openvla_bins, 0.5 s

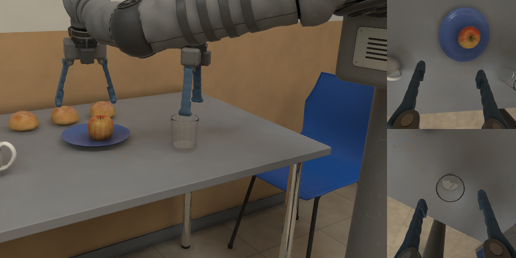R -6 -68 1233, -4 94 34, 24 -32 92, 124. L -280 -77 1155, -9 87 48, 94 -9 34, 124. Camera 479, 4 -94 -33

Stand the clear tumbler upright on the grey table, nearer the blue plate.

151 95 111 128 128 128 255 128 128 128 128 128 128 255
